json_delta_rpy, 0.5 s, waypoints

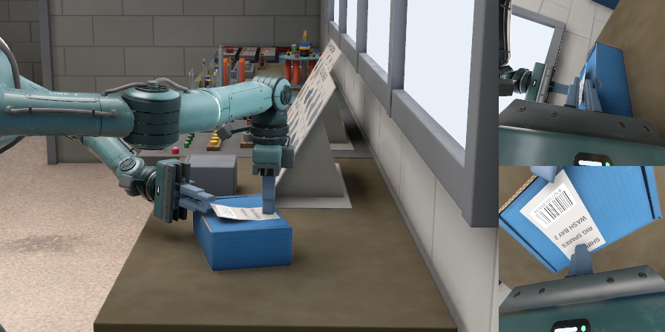R 584 -42 883, 0 1 -100, 33 94 1, 0. L 475 -14 889, 56 -83 -7, -8 2 -100, 10. Base. Camera 254 -1442 1305, 20 95 -23, 98 -21 0

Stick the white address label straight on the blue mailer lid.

{"right": {"position": {"x": 0.4, "y": -1.0, "z": -5.0}, "rotation": {"roll": 0.0, "pitch": 0.3, "yaw": -0.1}, "grip": 0.03}, "left": {"position": {"x": -31.0, "y": -11.2, "z": -15.5}, "rotation": {"roll": 8.2, "pitch": 3.6, "yaw": -0.1}, "grip": 0.07}, "base": {"forward": 0.0, "left": -0.1, "turn_left": 0.0}}
